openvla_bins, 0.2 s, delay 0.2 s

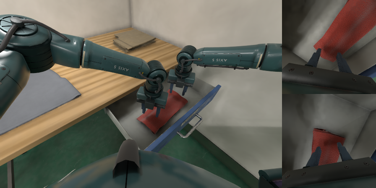R 189 -12 598, 7 63 77, 94 21 -25, 52. L 43 80 508, 0 70 71, 95 23 -23, 49. Base. Head -5 46. Camera 1183, 0 -69 -72

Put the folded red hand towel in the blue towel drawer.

129 129 128 125 107 109 112 129 130 127 130 109 108 114 128 128 128 128 128
